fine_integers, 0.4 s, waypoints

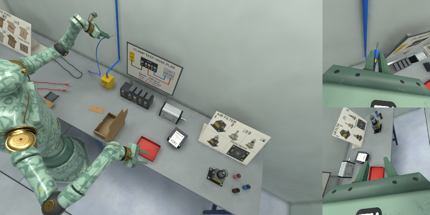R 559 -510 1175, 74 -29 -60, -55 -78 -30, 42. L 626 338 1327, 79 9 -61, 12 -99 0, 13. Base. Camera 382 -703 2064, 38 42 -83, 88 -45 17
55947,-51001,117473,-26101,10372,-14015,4200,62600,33832,132669,-27635,-1644,-13687,1320,0,0,0

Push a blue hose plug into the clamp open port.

55933,-50961,117500,-26102,10366,-14010,4200,62549,33622,133191,-27934,-1397,-13476,0,-1,4,0
